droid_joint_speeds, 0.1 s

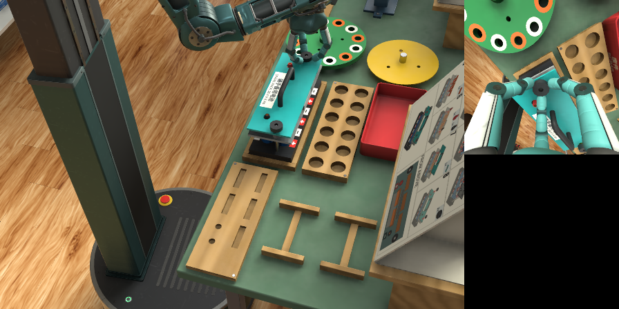R joints -23 13 93 41 -101 100, 395 212 119, 1 0 -100, 39 -92 1, 29, tips 0 -24 152, 19 11 151, -20 11 151. Torso joints 803. Base. Camera 563 -1014 1114, -21 64 -74, 97 22 -8

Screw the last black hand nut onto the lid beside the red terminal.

[0.03, 0.06, -0.09, 0.05, -0.20, -0.28, 0.80, 0.000, -0.019, 0.001, 0.013, 0.012, -0.002, 0.000, 0.000, 0.000, 0.000, 0.000, 0.000, 0.00]
